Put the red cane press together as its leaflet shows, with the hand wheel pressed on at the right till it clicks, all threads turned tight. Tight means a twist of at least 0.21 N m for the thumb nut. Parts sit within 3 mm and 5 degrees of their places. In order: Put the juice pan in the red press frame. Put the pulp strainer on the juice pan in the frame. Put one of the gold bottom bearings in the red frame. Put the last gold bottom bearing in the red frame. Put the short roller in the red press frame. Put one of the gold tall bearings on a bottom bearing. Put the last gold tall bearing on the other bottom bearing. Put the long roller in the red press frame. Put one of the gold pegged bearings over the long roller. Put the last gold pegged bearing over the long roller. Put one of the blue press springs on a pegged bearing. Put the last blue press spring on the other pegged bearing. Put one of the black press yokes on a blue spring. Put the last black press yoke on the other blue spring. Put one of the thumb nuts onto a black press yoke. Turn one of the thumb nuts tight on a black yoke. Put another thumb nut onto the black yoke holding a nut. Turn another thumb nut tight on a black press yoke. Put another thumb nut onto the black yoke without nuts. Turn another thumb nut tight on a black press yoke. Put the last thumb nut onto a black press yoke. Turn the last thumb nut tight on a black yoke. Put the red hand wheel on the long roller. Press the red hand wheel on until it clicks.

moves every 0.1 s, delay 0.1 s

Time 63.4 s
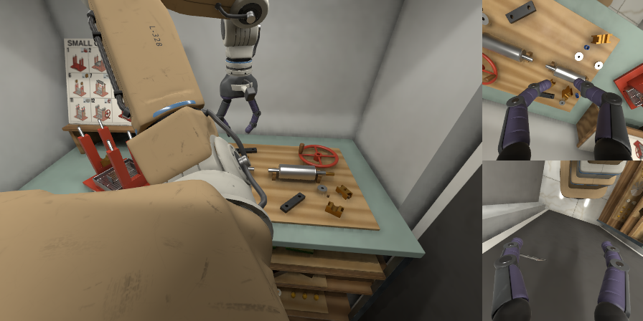C536 R588544188500600500484500599126t500426646i500574647e547478149 L502568378499600501404500471036t500526646i500474646e461490339 E580536

L528509486499532500500
L528510486500532500500e513507515
L529510486500533499500
L528509486499532499500
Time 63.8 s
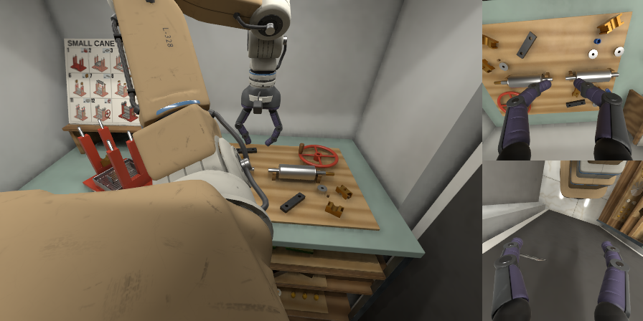C536 R588544188500600500484500599126t500426646i500574647e547478149 L515573372499600501402499519036t500526646i500474646e467491344 E580536

L528509486500532500500
L528510486500533499500
L528510486499532499500e521508514
L528509486500532499500e524508513
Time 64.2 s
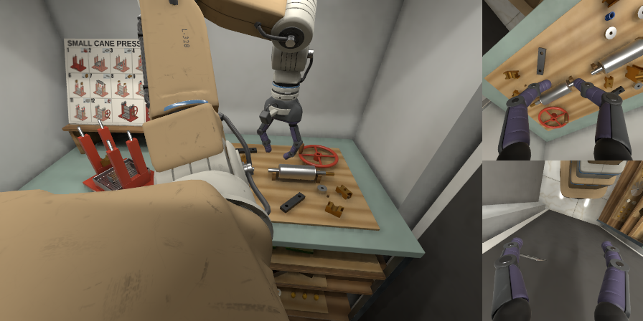C536 R588544188500600500484500599126t500426646i500574647e547478149 L527578366500600500423499564036t500526646i500474646e475492348 E580536

L528509486500532499500
L529510485500533500500
L528509486500532500500
L528509486500532499500
